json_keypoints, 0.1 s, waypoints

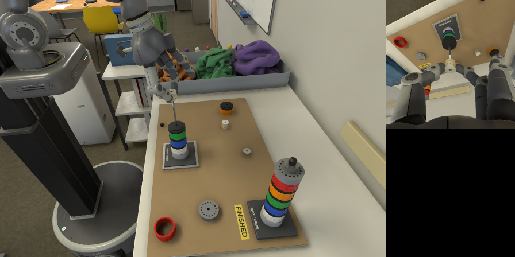R 493 -221 294, 26 -5 -96, 41 91 6, 20, tips 0 -24 175, 30 101 174, 0 20 178, -30 95 176. Base. Camera 520 -766 626, 4 75 -67, 99 -10 -5
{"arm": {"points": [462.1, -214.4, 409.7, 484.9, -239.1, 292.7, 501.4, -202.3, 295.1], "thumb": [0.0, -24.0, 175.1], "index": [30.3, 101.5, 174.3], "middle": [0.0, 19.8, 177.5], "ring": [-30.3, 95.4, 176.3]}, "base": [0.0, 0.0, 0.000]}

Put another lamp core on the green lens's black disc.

{"arm": {"points": [462.3, -214.0, 402.6, 487.9, -232.7, 286.1, 498.9, -208.3, 287.7], "thumb": [0.0, -11.8, 170.5], "index": [30.3, 107.9, 169.7], "middle": [0.0, -0.2, 169.6], "ring": [-30.3, 95.3, 176.3]}, "base": [-1.1, 0.0, 0.000]}
